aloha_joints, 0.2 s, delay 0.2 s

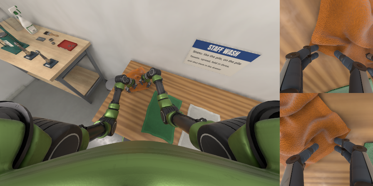R joints -11 19 77 35 -74 118, 603 -52 851, 1 2 -100, -35 -94 -2, 40, tips 0 -29 146, 12 28 147, -12 28 147. L joints -10 9 91 31 -72 129, 551 79 850, 1 -1 -100, 52 -85 1, 40, tips 0 29 146, 12 -28 147, -12 -28 147. Torso joints 678. Base. Head 0 63. Camera 97 0 1663, 45 0 -89, 0 -100 0
[-0.183, 0.149, 1.588, 0.534, -1.259, 2.260, 0.32, 0.000, 0.029, 0.146, 0.012, -0.028, 0.147, -0.012, -0.028, 0.147, -0.198, 0.334, 1.336, 0.617, -1.294, 2.065, 0.32, 0.000, -0.029, 0.146, 0.012, 0.028, 0.147, -0.012, 0.028, 0.147, 0.678, 0.000, 0.000, 0.000, -0.002, 1.099]

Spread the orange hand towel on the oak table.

[-0.196, 0.169, 1.536, 0.516, -1.261, 2.242, 0.32, 0.000, 0.029, 0.146, 0.012, -0.029, 0.146, -0.012, -0.028, 0.147, -0.214, 0.361, 1.268, 0.589, -1.300, 2.030, 0.32, 0.000, -0.029, 0.146, 0.012, 0.028, 0.147, -0.012, 0.028, 0.147, 0.678, 0.000, 0.000, 0.000, -0.002, 1.099]
